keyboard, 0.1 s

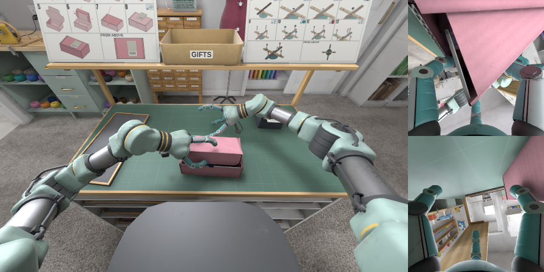R 19 470 535, -88 47 9, -40 -62 -68, 133, tips 0 -75 147, 65 37 147, -64 37 147. L 6 425 345, 78 56 29, -44 14 89, 78, tips 0 48 147, 43 -26 147, -37 -21 147. Base. Head 0 46. Camera 544, 0 72 69, 100 0 0

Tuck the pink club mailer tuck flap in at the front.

L> d1 s1 k1 q1 l1 z10
